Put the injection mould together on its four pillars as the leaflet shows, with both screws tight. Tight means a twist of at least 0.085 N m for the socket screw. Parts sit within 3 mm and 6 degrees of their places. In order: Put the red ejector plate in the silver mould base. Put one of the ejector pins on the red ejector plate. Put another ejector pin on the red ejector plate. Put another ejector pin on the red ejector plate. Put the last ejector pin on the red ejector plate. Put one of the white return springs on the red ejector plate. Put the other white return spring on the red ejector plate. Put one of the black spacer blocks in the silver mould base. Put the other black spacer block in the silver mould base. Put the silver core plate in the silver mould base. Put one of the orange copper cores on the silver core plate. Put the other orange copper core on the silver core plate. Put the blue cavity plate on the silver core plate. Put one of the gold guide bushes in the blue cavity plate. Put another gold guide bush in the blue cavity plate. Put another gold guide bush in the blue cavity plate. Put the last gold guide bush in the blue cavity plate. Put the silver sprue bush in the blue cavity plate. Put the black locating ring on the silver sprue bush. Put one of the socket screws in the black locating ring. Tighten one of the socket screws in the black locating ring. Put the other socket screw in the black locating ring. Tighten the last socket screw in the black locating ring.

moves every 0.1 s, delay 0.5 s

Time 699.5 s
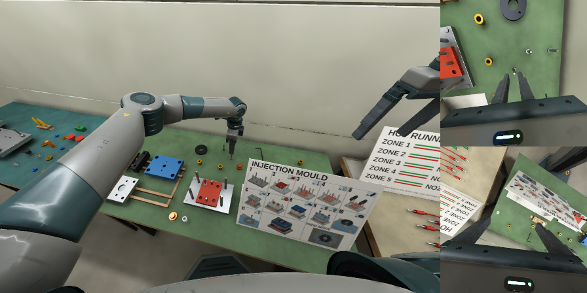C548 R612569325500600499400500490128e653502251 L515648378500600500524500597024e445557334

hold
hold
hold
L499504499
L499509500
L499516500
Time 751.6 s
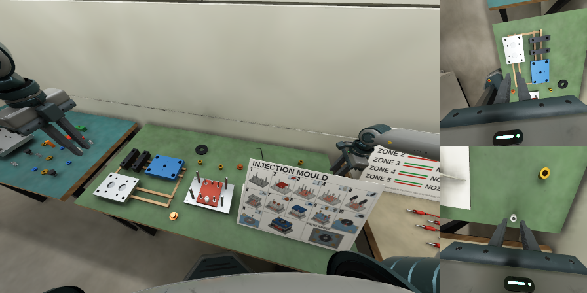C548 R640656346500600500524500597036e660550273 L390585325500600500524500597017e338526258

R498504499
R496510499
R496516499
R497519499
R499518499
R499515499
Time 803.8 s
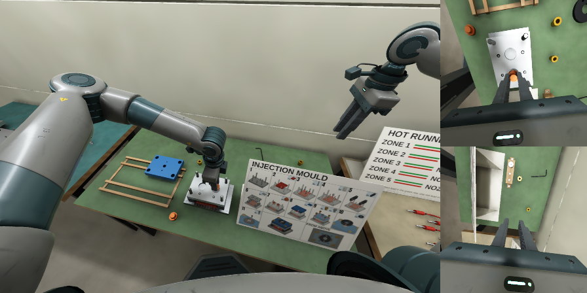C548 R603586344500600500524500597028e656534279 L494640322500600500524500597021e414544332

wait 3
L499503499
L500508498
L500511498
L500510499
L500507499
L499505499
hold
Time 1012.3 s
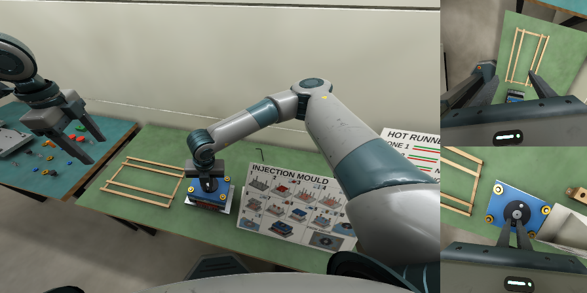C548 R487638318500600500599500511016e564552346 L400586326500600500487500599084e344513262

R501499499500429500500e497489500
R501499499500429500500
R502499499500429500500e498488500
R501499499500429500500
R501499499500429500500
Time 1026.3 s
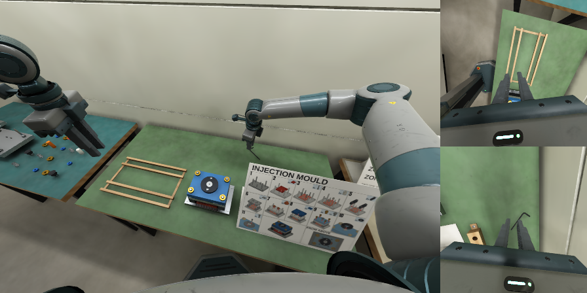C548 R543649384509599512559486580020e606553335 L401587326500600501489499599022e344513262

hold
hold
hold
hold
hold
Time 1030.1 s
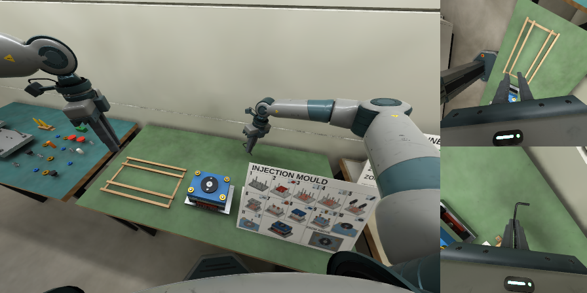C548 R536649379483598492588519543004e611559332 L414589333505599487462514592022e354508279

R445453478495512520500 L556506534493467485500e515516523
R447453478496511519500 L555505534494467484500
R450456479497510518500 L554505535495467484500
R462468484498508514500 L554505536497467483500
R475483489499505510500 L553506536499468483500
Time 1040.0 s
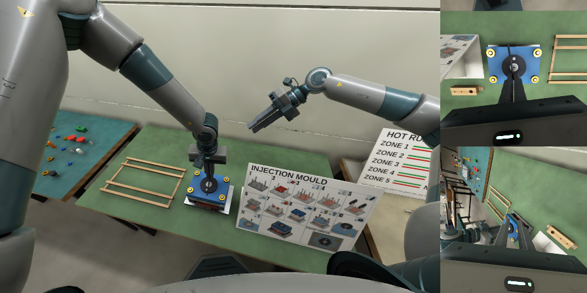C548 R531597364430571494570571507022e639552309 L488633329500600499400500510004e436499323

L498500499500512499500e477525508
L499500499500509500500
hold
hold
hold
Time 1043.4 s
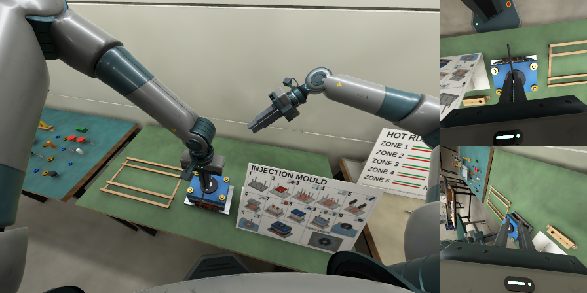C548 R531597364430571494570571507022e639552309 L485628316499600499402500521004e423502323

L500506499501474500500e505503502
L500507499501469500500e508501501
L500507499501466500500
L500507499501467500500e499511505
L500507499501476500500e493517507
L499507499500487499500e490520507
L499507499500495499500e494515505
L499506499e497510504
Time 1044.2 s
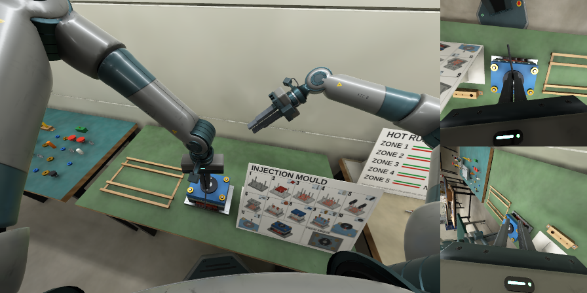C548 R531597364430571494570571507022e639552309 L485629316500600499400500490004e426503323

Le500505502
hold
hold
hold
L499500499500505500500
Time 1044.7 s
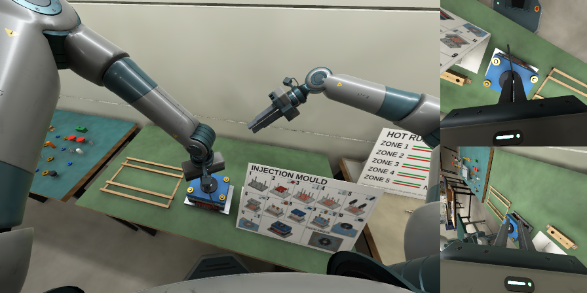C548 R531597364430571494570571507022e639552309 L486633316500600499407500464004e423508325

L498500499500509500500
L498500499500513500500
L498500499500514500500
L498501499500514500500
L498501499501513500500
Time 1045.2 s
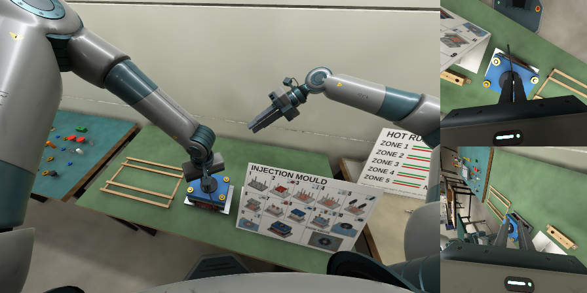C548 R531597364430571494570571507022e639552309 L486633316500600500407500464004e423509326

L498501499501509500500
hold
hold
hold
hold
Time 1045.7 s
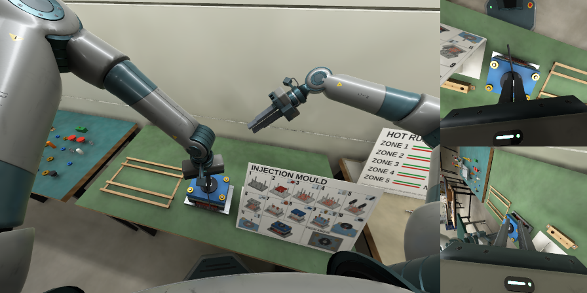C548 R531597364430571494570571507022e639552309 L485633316500600499402500481004e423509326

hold
hold
hold
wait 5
L499500499500496500500
L499500499500492500500
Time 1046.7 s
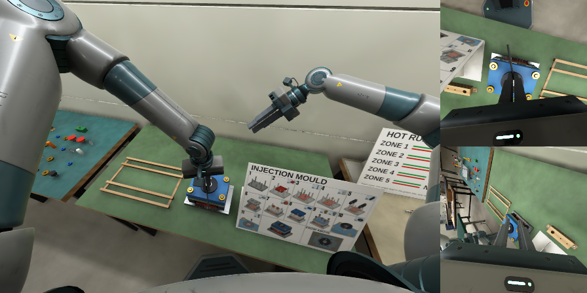C548 R531597364430571494570571507022e639552309 L485633316500600500401500487004e422509326

L499500499500490500500
L499500499500491500500
L499500499500494501500
L499499499
L499496499
L499491499
L499484499e497488495
L499479499e494484493
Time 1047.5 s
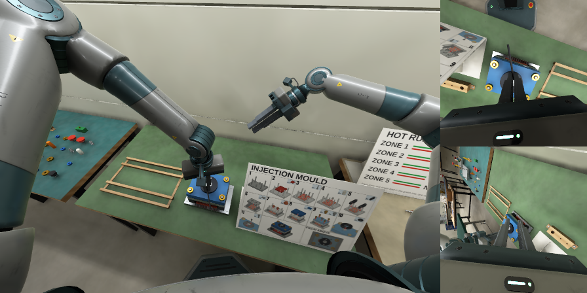C548 R531597364430571494570571507022e639552309 L485633316501600499403500476004e422509326

L499474500501504499500e493481490
L499473501500509500500
L499478505500520500500
L499485507500530500500
L499492510500537500500
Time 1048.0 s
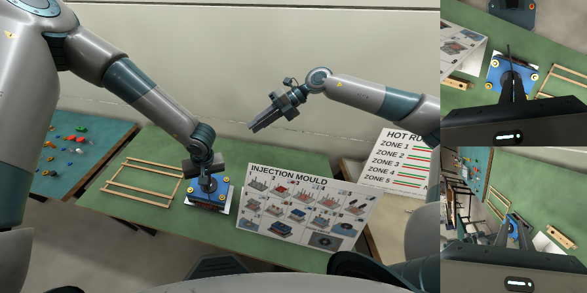C548 R531597364430571494570571507022e639552309 L485630316500600499403500475004e422506324

L499495511500539500500
L499497511500539500500e492509503
L499497511500539500500e492510503
L498497511500540500500e493509502
L499497511500540500500
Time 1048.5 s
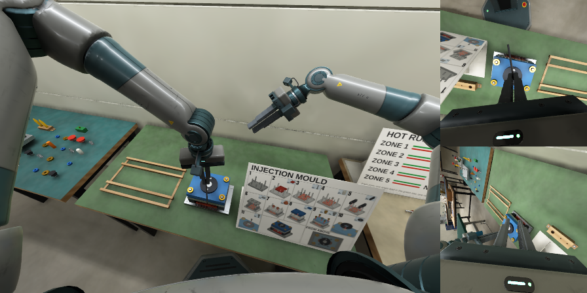C548 R531597364430571494570571507022e639552309 L485621319500600500400500500004e418502322

L499497511500540500500
L499497511500540500500
L499497511500540500500
L499496511500539500500e494510503
L499497511500539500500e495507502
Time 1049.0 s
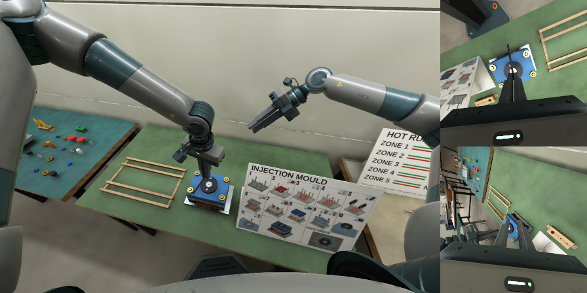C548 R531597364430571494570571507022e639552309 L485620324499600500417500556004e414505323

L498497511500540500500
L499497511500540499500
L499496511500540499500
L498496513501539500500
L498496514501539500500e496508502
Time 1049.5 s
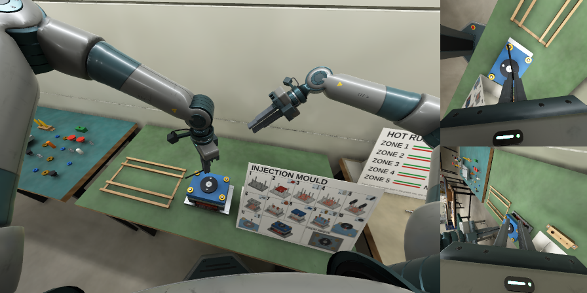C548 R531597364430571494570571507022e639552309 L485619329499600500458500591004e412509323

L500496517505537498500e494505500
R498499499500500500497 L501495520509535495500
R493499500500498500500 L502495524516531490500
R484498503500496500500 L503493528521527485500
R469498508500492500500 L504492530524524480500
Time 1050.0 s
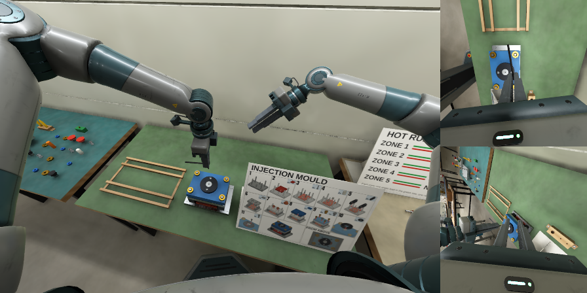C548 R531597364430571494570571507022e639552309 L485617335500600500523500597004e409513324

R456499513500489500500 L505490531523523478500
R446500517500486500500 L506489531521523476500
R442500518500485500500 L507488530519523475500e447538478
R441500518500485500500 L507489526516521476500e455534479
R442502516500485500500 L505490520513517479500e468526483
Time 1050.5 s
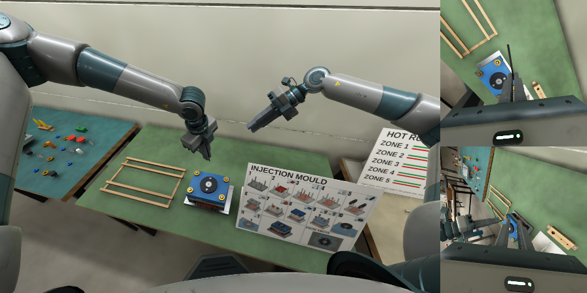C548 R529597364430571492570571508019e637553311 L486616344512598514562482576004e400515322

R445508509501488500500 L503493511508511486500e480517489
R452515503501492500500 Le491509495
R465518497501496500500 L501498500
R478515495
R489509495
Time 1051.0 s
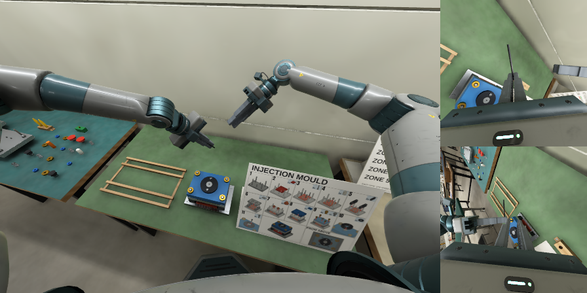C548 R508597372433570478567571521019e616554329 L490612357551580531569440541004e379528313

hold
hold
hold
hold
hold
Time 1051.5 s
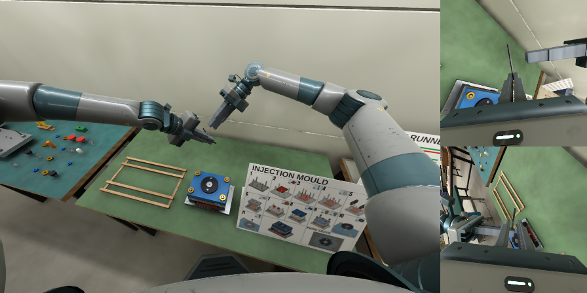C548 R489603374436571470564571530019e597558338 L490610361564571531564429530004e373533310

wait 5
R501499499 L502499498
R502499499
hold
hold
hold
hold
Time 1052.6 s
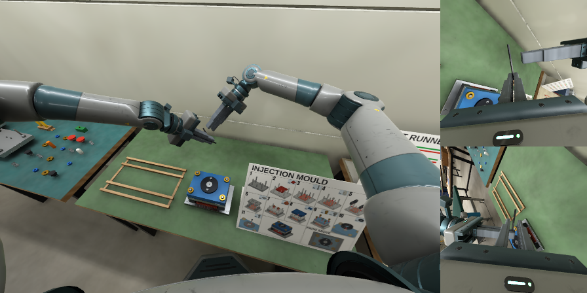C548 R488604373436571470564571530019e596558338 L490610361563571530564430530004e373533311

R498502497
R495505495499500500500
R492509493
R490511493499500501500
R490511493
R491509494
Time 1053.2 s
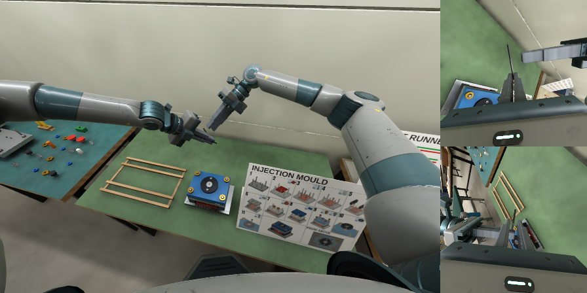C548 R488604373436571470564571530019e596558338 L491610361563571530564430530004e374533311

R495505496
hold
hold
R500499499500500500481
hold
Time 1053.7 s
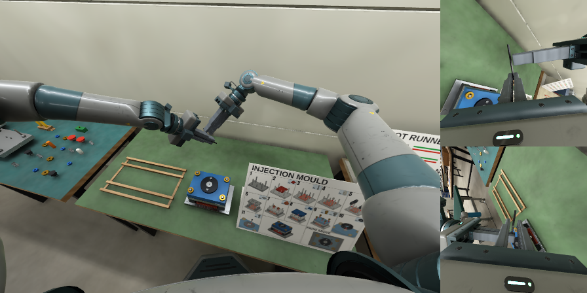C548 R484608371435570469563572529019e595561339 L491610361563571530564430530004e374533311

hold
hold
hold
hold
L501499498501500499518
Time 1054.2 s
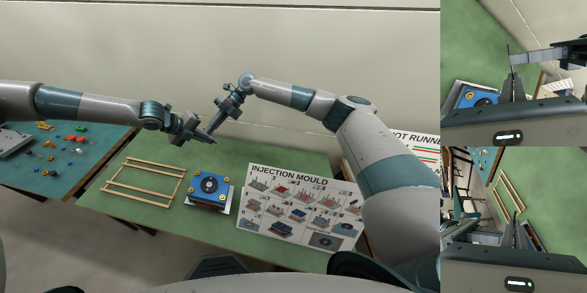C548 R483609371435570469563572529005e594562339 L491610361563571530564430530004e374533311

hold
L500500498500500500500
hold
L498497498
L494491495
L485484491
L474478487499500502500e482478480
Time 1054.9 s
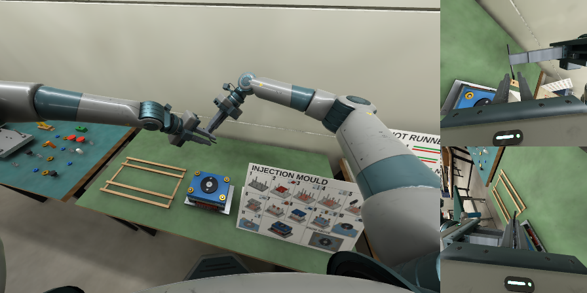C548 R483609371435570469563572529004e594562339 L491610361564570531564429530022e373533310

L461478482498500505500e479470473
L450481478496500510500e477469469
R505502498501496499500 L443485475494500513500e476473466
R513507499502489497500 L438488474492500515500e476479465
R523514499504479494500 L437488474492501516500e477482465
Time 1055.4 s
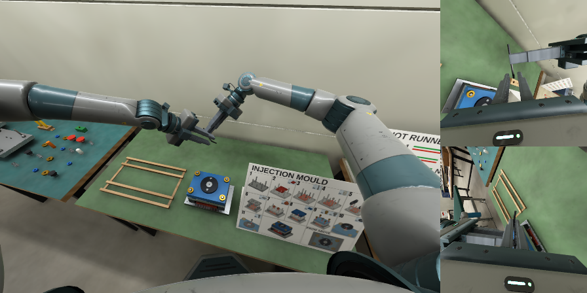C548 R483609371435569469563572529004e594562339 L487607359564571531564429530022e369529306

R534521499506470492500 L436489473491501516500e479485466
R541525500507463491500 L435488473491501516500e481487467
R546527501509460491500 L435488473491500517500e482489468
R547527502510459492500 L435487473492500517500e485490469
R548527503511459493500 L435487473492500517500e487491471
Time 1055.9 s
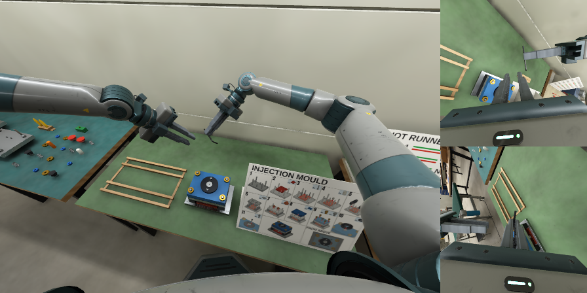C548 R486611371439571465562570535004e592562340 L465600350551582526574442535022e358518291

R548527504512458494500 L435487473492500517500e488492472
R548527506512458496500 L435487473492500517500
R547527507513458497500 L436486474492500517500e488505478
R546527508513459499500 L438486475492500516500
R545527509513459501500 L446488478493500514500
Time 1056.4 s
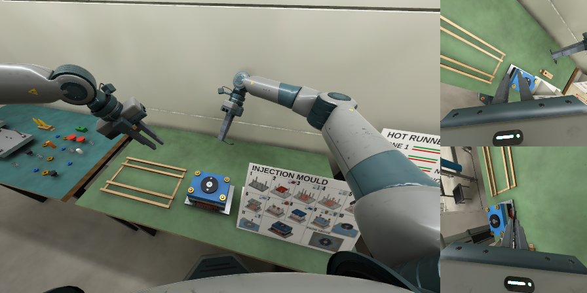C548 R504622372471582450540558571004e580561343 L437595339531594515585465540022e350513275

R544527509512459502500 L459491483494500511500
R543526509512459504500 L475494489496500508500
R542526510511459505500 L488496495
R541526510510460507500
R540527509509460508500
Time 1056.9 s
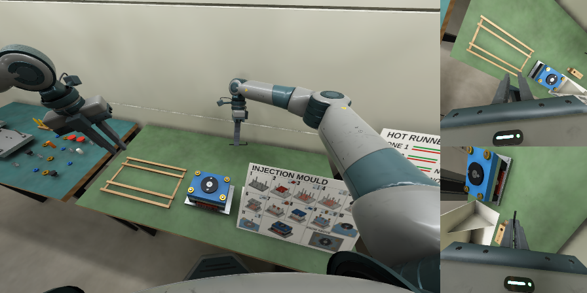C548 R522633374502590457495543590004e580560343 L411590329511599506590488542022e345514265

R538526509508460509500
R538526508507459510500
R537526507506459511500
R537526506504459512500e539508477
R532524506503465511500
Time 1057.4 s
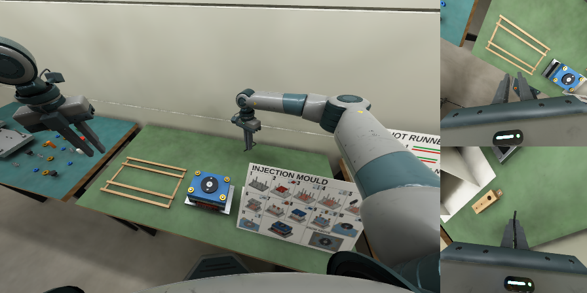C548 R541647379516597482435524572004e597562338 L400588325501600500591499543022e343515261

R523522504502475508500
R512516502501486504500
R505509500
hold
hold
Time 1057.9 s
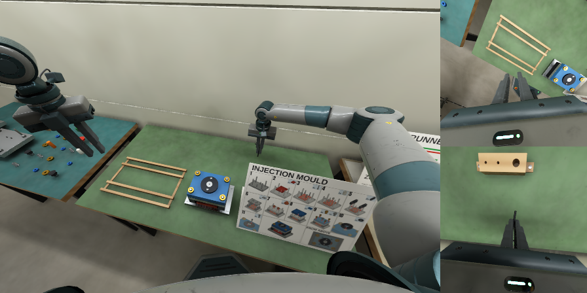C548 R557658383505600498403506522004e615566328 L400588325501600500590499543022e343515261

hold
hold
hold
R500503499 L501499498500500500540
R500507499 L500499498500500500540
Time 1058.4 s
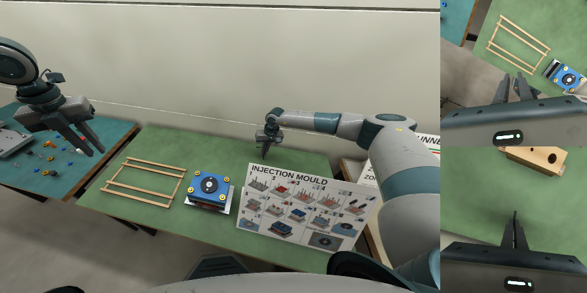C548 R562664384500600500400500505004e617568326 L400588325500600500590499543022e343515261

R500510499 L500499499500500500540
R500509499 L500499499500500500540
R500507499 L501499499500500500540
R500505499 L501499499500500500536
hold
R501501499500500500512
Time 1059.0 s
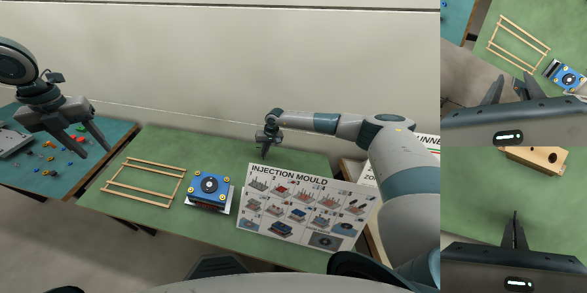C548 R562665384501600500400501505004e617569326 L400588325500600500590500543062e343515261

hold
hold
hold
R500498499
R500492499
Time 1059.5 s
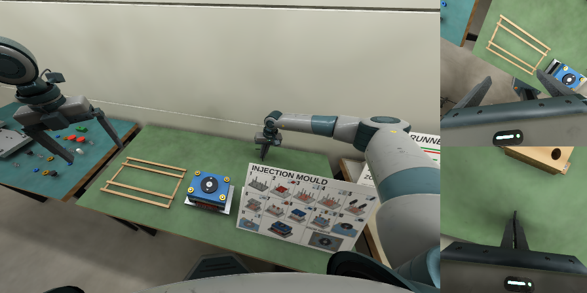C548 R561669384500600500400501505007e616571326 L400588325501600500590500543128e343515262

R500483499
R501468499
R501454498
R500443499
R500439498500500500540
R501437499500500500540
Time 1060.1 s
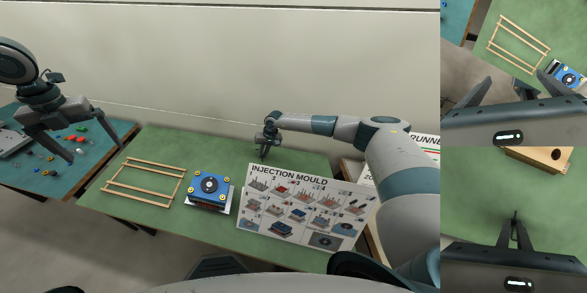C548 R562667384501600500400501505016e616570326 L400588325501600500590500543128e343515262

R501437499500500500540
R501436499500500500540e503469500 Le501501503
R500437498499500500540e501469501
R500438498499500500531e498470502
R500444499e497474502
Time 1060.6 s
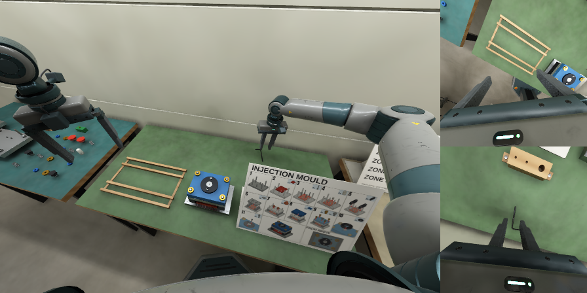C548 R562647384500600500400500505050e620561326 L400588325501600500590500543128e343515262

R500461499
R501479499
hold
R501498499
hold
